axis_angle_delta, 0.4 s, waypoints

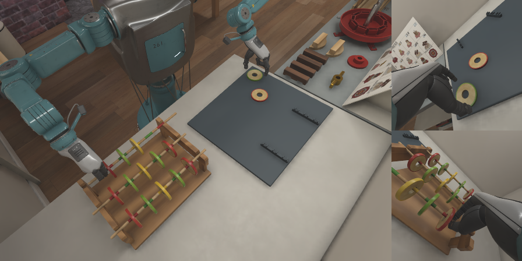R 551 -491 104, 0 0 -100, 99 13 0, 0, tips 16 36 125, 17 54 126, 6 45 67. L 508 206 46, 0 -1 -100, -95 -31 0, 48, tips 15 -4 125, 15 -90 125, 7 -44 74. Base. Camera 979 -421 742, -47 30 -83, 62 78 -7

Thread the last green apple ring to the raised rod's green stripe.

right position: 0.0 0.0 0.0; gripper: 0.0; thumb: 0.0 0.7 -0.2; index: 0.1 -0.6 -0.2; middle: 0.0 0.0 0.0
left position: 0.0 0.0 -0.8; rotation: 0.78 0.63 -0.03 0.2; gripper: 5.2; thumb: 0.0 0.3 0.0; index: 0.0 -0.1 0.0; middle: 0.0 0.0 -0.1
base: 0.0 0.0 0.0
